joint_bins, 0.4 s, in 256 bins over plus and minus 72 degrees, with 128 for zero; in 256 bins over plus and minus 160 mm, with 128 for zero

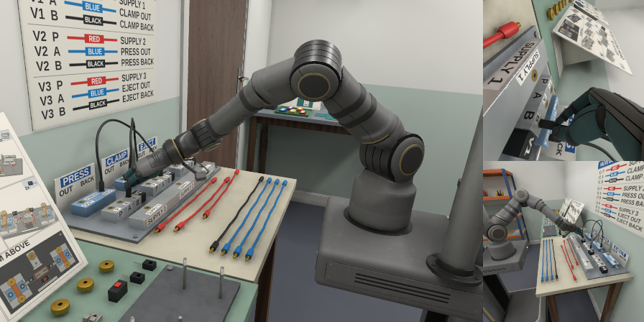R joints -42 47 -48 102 128 48 -169, 631 110 67, 69 -12 -71, 32 93 16, 0, tips 11 32 104, 14 49 106, 5 37 57. Torso joints 484. Base. Camera 173 791 402, 25 -92 -31, -96 -29 7

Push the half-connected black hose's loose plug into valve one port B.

121 109 113 134 68 138 152 33 128 124 128 127 132 129 128 128 129 128 128 128 128
